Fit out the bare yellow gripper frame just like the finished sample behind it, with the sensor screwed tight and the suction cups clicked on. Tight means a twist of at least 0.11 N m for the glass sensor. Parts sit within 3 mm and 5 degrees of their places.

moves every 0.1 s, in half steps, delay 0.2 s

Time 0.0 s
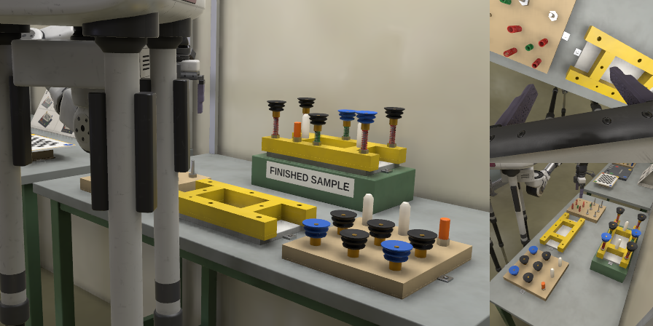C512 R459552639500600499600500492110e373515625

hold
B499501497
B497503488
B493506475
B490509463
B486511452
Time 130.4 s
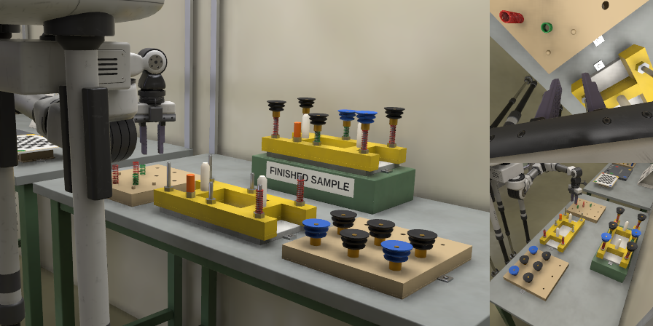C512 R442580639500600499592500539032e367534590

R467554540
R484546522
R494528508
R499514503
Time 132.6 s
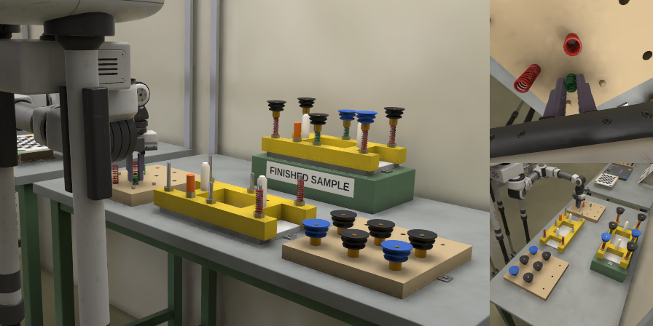C512 R430601652500600500592500539016e365545590

R506458498
R520432489
R540418480
R564424470
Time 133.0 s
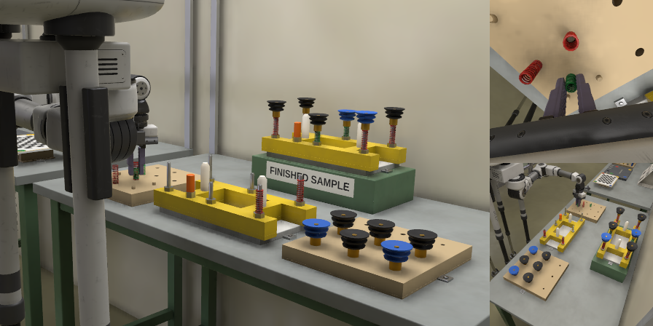C512 R431595652500600500592500539016e365543590

R580442463
R591464455
R596480453
R600492452
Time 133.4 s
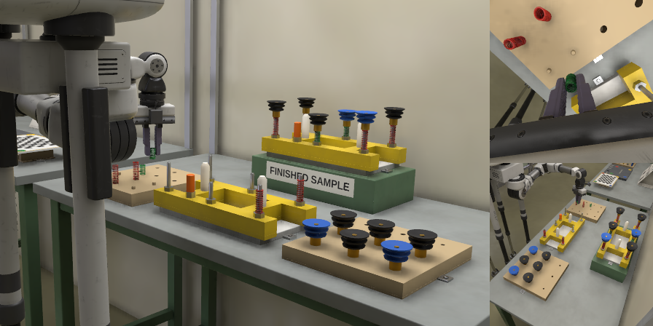C512 R445581645500600500592500539016e370535594

R600496452
R600496452
R600494452
R600496452
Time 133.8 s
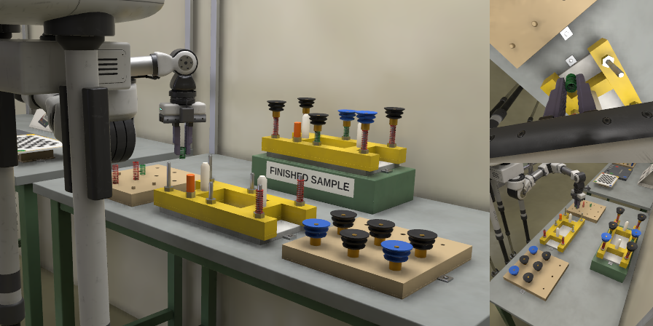C512 R465579636499600500592501540016e381531602

R600496452
R600498452
R598502453
R591508455
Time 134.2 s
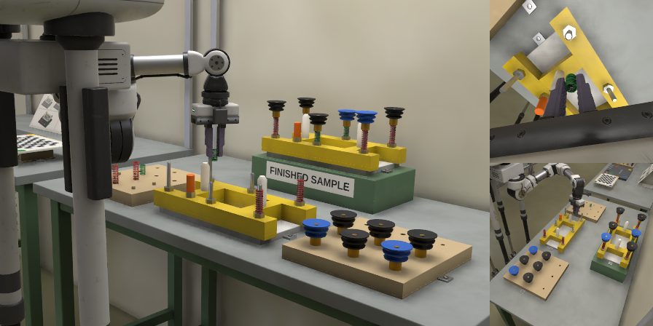C512 R487578626499600500592501540016e396527611

R580512461
R558514472
R534516482
R515510493
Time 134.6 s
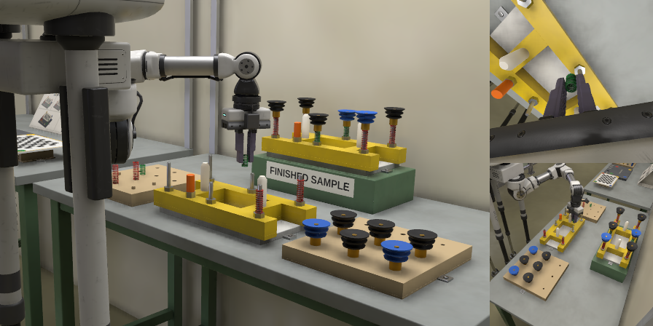C512 R505580618499600500592501540016e413525617

R506504498
hold
hold
R500502500
R500506500
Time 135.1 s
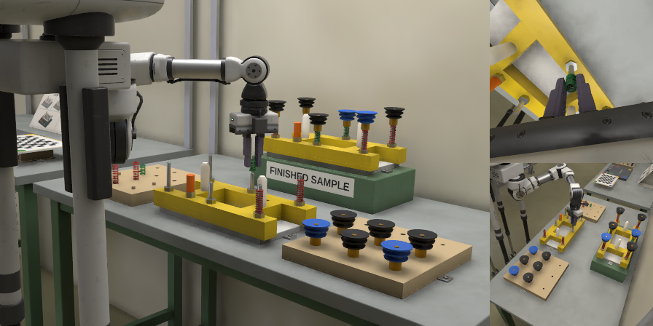C512 R508582616500600500592500540016e418526618

R500512500
R500516500
R500532500
R500546500
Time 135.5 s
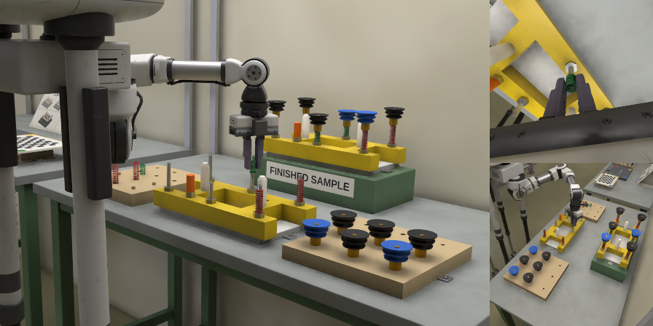C512 R508583616500600500592500540016e418527619

R500540500
R500526500
R500516500
R500514500
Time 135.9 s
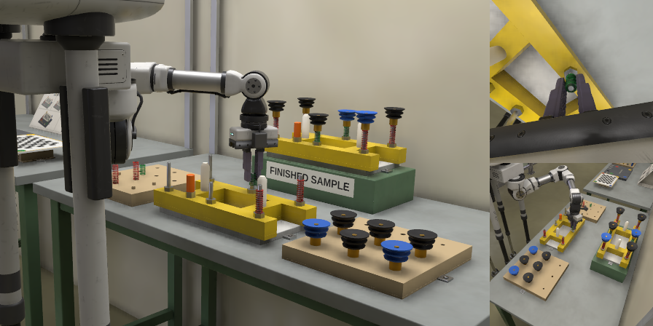C512 R508591616500600500592501539016e418530620

R500510500
hold
hold
R500504500500500500512
hold
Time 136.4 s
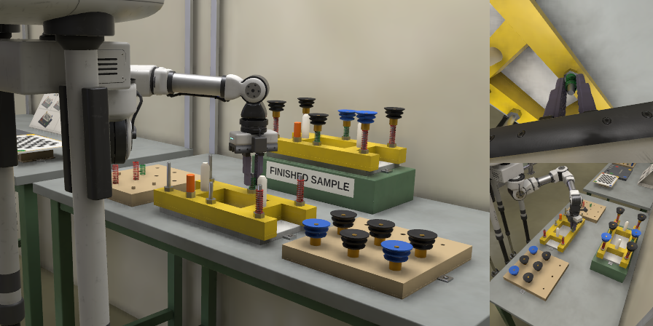C512 R508593616500600500592500539016e418531620

hold
hold
hold
hold
R500488500
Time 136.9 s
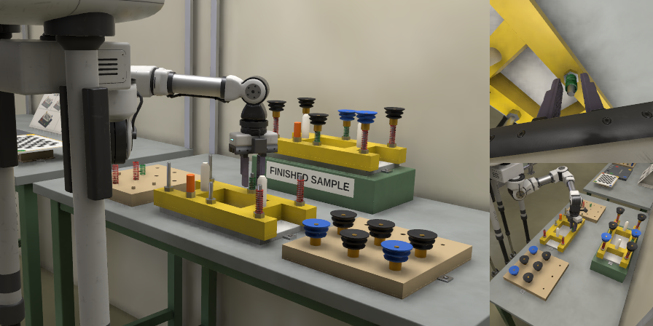C512 R508594616500600500592500539028e418532620

R500470500
R496452506500500500504
R485440513
R466440530
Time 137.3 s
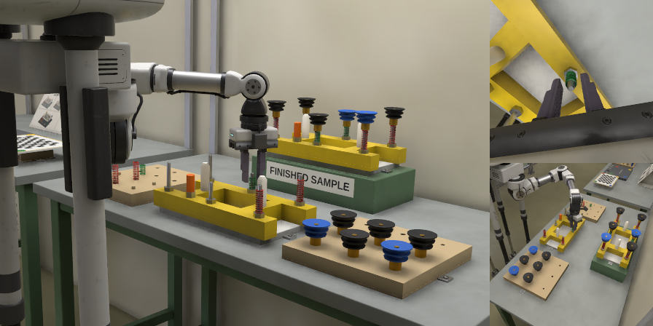C512 R508590616500600500592500539028e418530620

R443452550
R425468565
R416484572
R416494572
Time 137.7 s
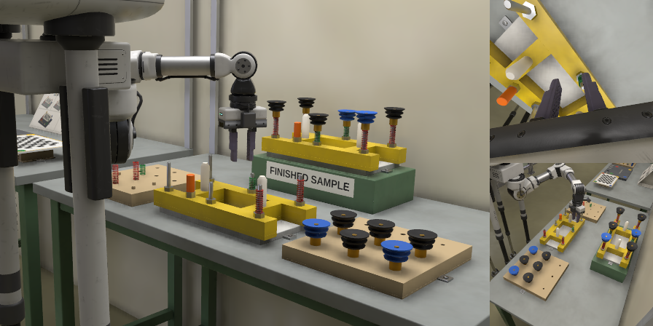C512 R499578624500600500592500539032e411526617

R415500574
R415504574
R415504574
R417504574
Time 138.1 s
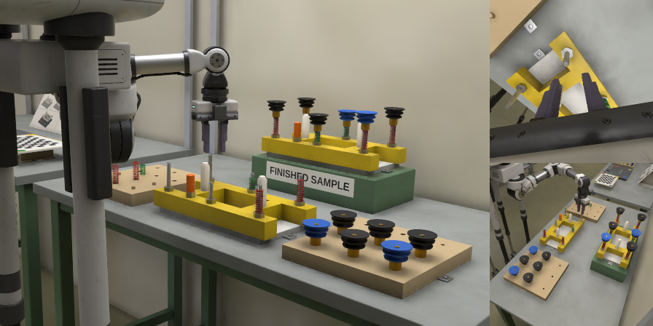C512 R481577639500600500592500539032e397528612

R417502574
R415502574
R415502574
R415504574
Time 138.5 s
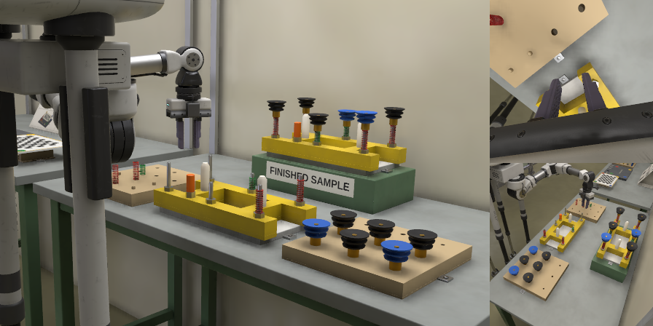C512 R463578654500600499592500539032e388531608

R416506572
R416514572
R420524571
R430540563
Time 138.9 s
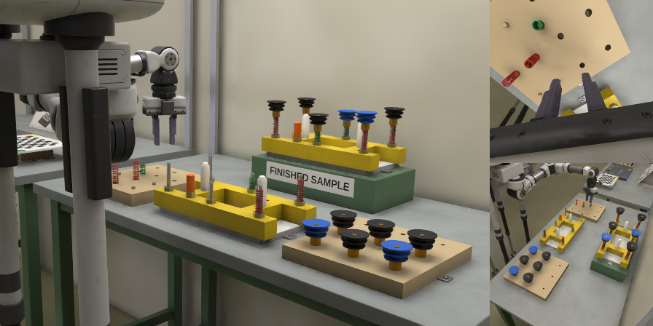C512 R445579669500600499592500539032e384533605

R443556550
R461560536
R481550519
R494530506
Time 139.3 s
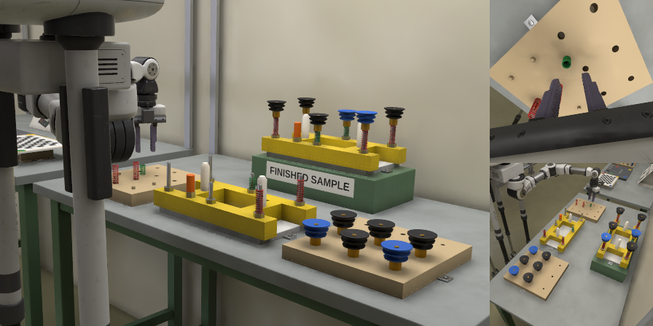C512 R431588681500600499592500539032e383538606

R499512503
hold
hold
hold
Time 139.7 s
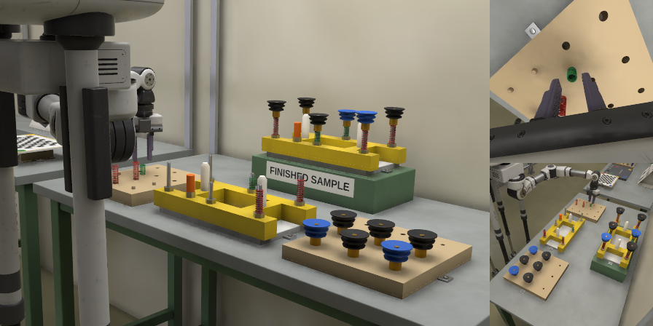C512 R430593683500600500592500539032e383541606

R501516497
R501532497
R500538500
R501532502
R500520500
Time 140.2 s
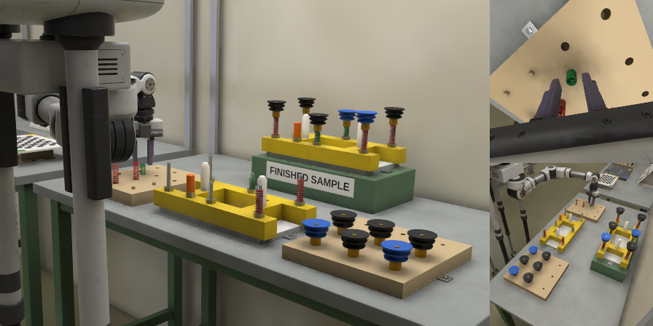C512 R430598682500600500592500539032e382543606

hold
hold
R500498500500500500468
hold
hold
